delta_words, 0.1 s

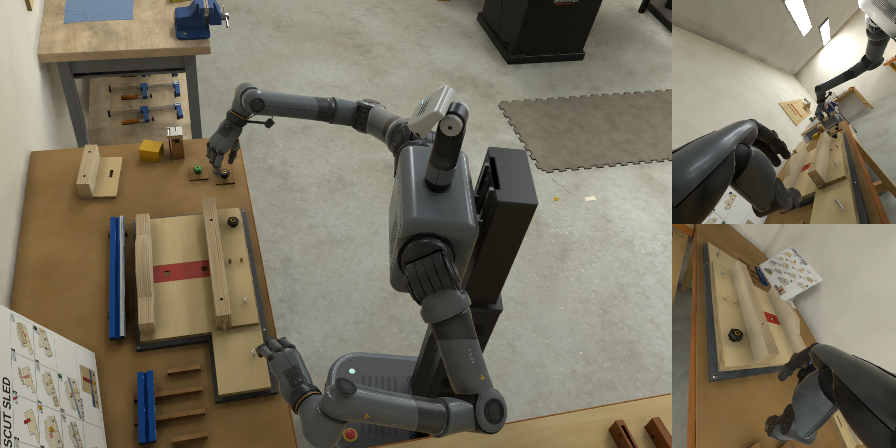R -227 1326 1479, -12 99 2, -58 -5 -81, 31, tips 17 14 123, 27 79 125, 6 44 75, -13 40 66. L -22 1247 775, -35 75 57, 40 67 -63, 42, tips 16 -18 124, 26 -76 125, 6 -76 125, -15 -75 121. Base. Camera 1454, 6 72 69, 100 -8 0

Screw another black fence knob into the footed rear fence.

R left 13 down 12 away 49 tipnear 2 cw 7 tipright 3 close 1t500500500i500500500m500500500r500501499 L right 0 open 1t500499500i500500500r500500500 B500500500
